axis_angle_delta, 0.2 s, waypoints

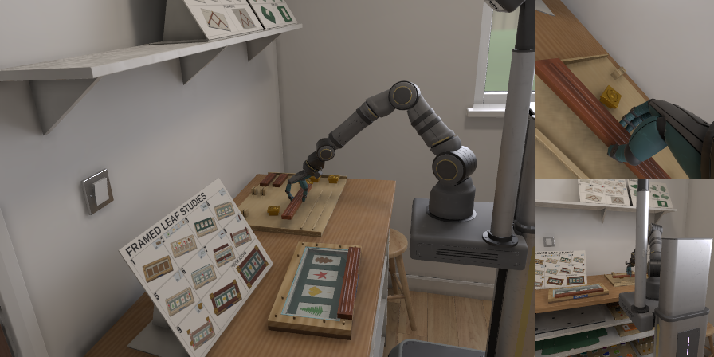R 576 -44 53, 0 0 -100, 100 -2 0, 28, tips 13 18 104, 19 59 105, 4 59 106. Base. Camera 170 1364 702, 32 -88 -36, -95 -32 -7

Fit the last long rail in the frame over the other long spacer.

position: -1.1 5.1 0.7; rotation: -0.09 -0.03 1.00 0.5; gripper: 1.3; thumb: 0.2 2.7 -0.8; index: -0.1 -1.7 -0.5; middle: 0.0 -1.1 -0.3
base: 0.0 0.0 0.0
